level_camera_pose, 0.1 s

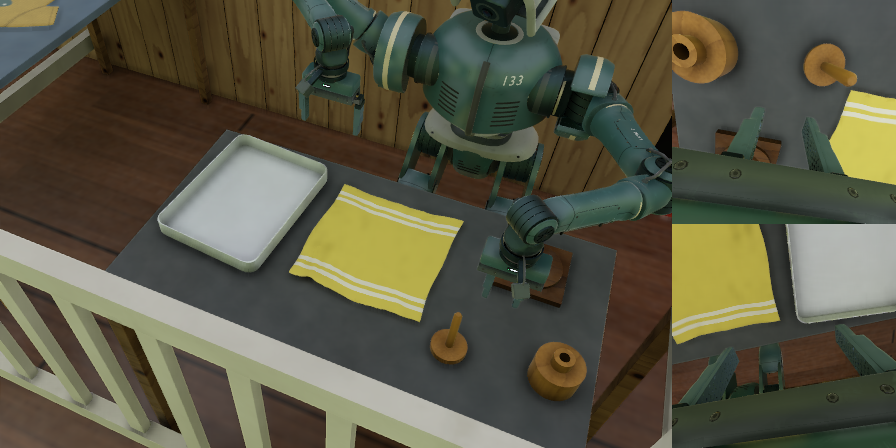R 2 823 1013, 0 100 0, -92 0 40, 110. L 316 901 620, 0 100 0, -92 0 40, 44. Base. Camera 1051, 1 75 66, 100 -2 0
R500706503500600500408500540110 L579725405500600500408500540044 B500500500

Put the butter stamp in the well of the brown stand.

L576725404
